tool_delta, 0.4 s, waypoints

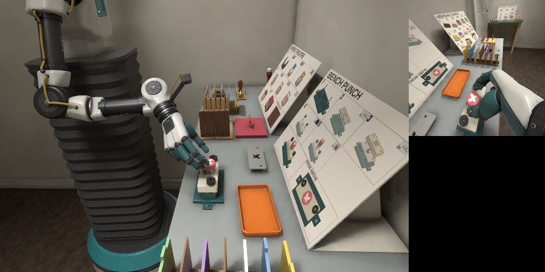R -25 355 557, 64 77 -6, -9 0 -100, 51, tips 15 14 125, 23 80 126, 6 80 125, -10 40 66, -21 39 60. Base. Camera 460, -3 47 88, 100 7 0

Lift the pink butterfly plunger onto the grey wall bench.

R488499523500500500499t500500500i500500500m500501500l500500500 B500500500
